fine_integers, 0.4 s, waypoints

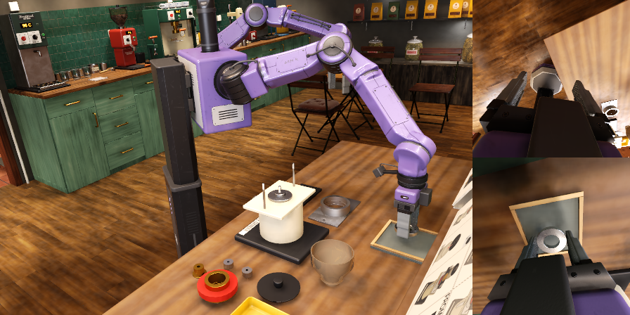R 357 -663 51, 0 0 -100, -84 -54 0, 57. L 586 35 254, 0 0 -100, 0 -100 0, 94. Base. Camera -294 -1361 633, 26 89 -38, 95 -32 -8
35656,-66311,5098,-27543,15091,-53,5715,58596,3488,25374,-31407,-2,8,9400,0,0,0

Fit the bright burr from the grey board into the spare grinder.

29614,-58291,18798,-26404,17012,14,4704,58566,3555,25388,-31417,-1,-1,9400,0,1,-1
